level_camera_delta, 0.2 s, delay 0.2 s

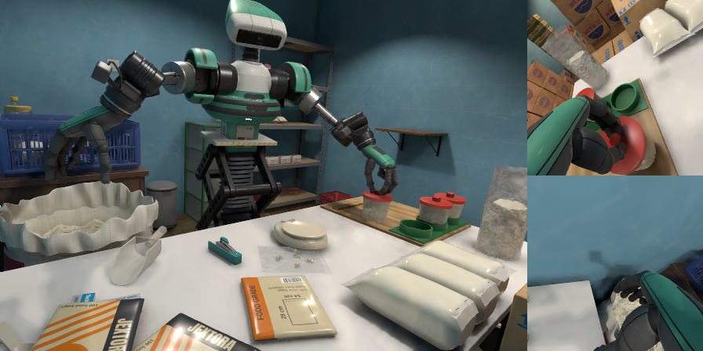R -332 150 564, 0 98 -18, -100 1 6, 85, tips 15 -3 124, 21 97 126, 4 97 126, -13 98 122, -27 94 107. L 360 232 916, 1 100 0, -77 1 64, 12, tips 16 -35 123, 23 -60 125, 5 -64 125, -10 -43 56, -22 -42 51. Base. Camera 1083, 1 22 97, 100 -7 0

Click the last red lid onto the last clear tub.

R501501499500500500501t500500501i500500500m500500500r500500500l500503499 L500516500501500501488t501480492i499508497m500512495r500500500l500500500 B500500500
